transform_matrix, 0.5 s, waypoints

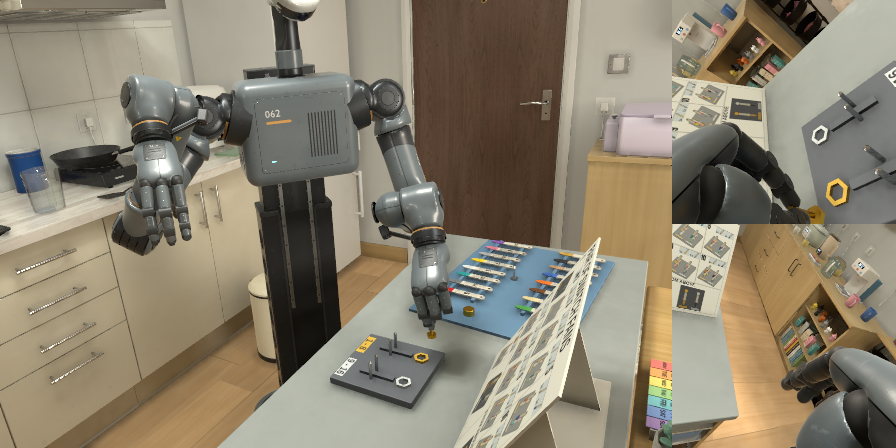R 481 -301 324, 0 1 -100, 100 0 0, 96, tips 17 -13 122, 29 106 123, 6 107 125, -18 107 121. L 571 118 89, 11 19 -97, -86 51 1, 0, tips 24 -38 123, 24 -57 123, 6 -44 75, -13 -40 66. Base. Camera 1334 -259 596, -91 24 -34, 28 96 -7
right matrix: 0.001 1.000 -0.002 0.481 1.000 -0.001 0.005 -0.301 0.005 -0.002 -1.000 0.324; gripper: 0.096; thumb: 0.017 -0.013 0.122; index: 0.029 0.106 0.123; middle: 0.006 0.107 0.125; ring: -0.018 0.107 0.121
left matrix: -0.494 -0.863 0.108 0.571 -0.841 0.505 0.195 0.118 -0.223 0.006 -0.975 0.089; gripper: 0.000; thumb: 0.024 -0.038 0.123; index: 0.024 -0.057 0.123; middle: 0.006 -0.044 0.075; ring: -0.013 -0.040 0.066
base: 0.000 0.000 0.000

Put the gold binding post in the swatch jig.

right matrix: 0.000 1.000 -0.002 0.480 1.000 0.000 0.005 -0.301 0.005 -0.002 -1.000 0.325
left matrix: -0.494 -0.862 0.113 0.572 -0.841 0.507 0.189 0.113 -0.220 -0.002 -0.975 0.073; thumb: 0.025 -0.042 0.122; index: 0.024 -0.053 0.122; ring: -0.013 -0.040 0.067
